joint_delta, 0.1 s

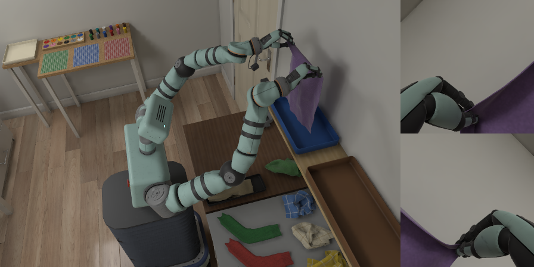R joints 122 39 -30 54 44 -66 50, 677 -139 1530, 90 8 -43, 43 0 90, 0, tips 13 36 105, 19 42 106, 3 40 106. L joints 144 42 -89 52 64 -51 78, 677 64 1517, 90 -9 -43, -43 0 -90, 0, tips 12 -35 105, 18 -40 105, 3 -38 105. Torso joints 203. Base. Camera 181 -884 2262, 8 64 -76, 97 -22 -9

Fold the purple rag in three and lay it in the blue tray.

R487490486465462573490500t502524489i497484492m501491495 L475475488457447551515500t503479491i498513493m502506496 B500500500
